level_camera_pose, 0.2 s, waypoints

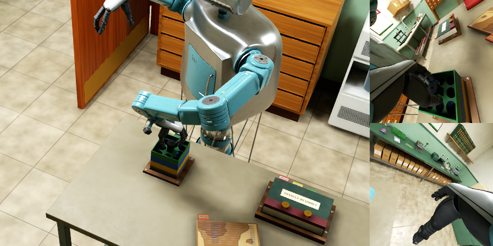R -145 1013 1533, 0 100 0, -87 0 -50, 96, tips 15 -12 123, 21 106 124, 4 106 125. L 71 1402 1378, 0 100 0, -98 0 -21, 42, tips 15 -18 125, 21 -76 125, 4 -76 125. Base. Camera 1530, 6 68 73, 100 -9 0
R464753633500600500413500450096t500500500i500500500m500500500 L518850595500600500402500479042t500500500i500500500m500500500 B500500500

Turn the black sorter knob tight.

L519851595501600500456500410043t500501500i500499500m500499500
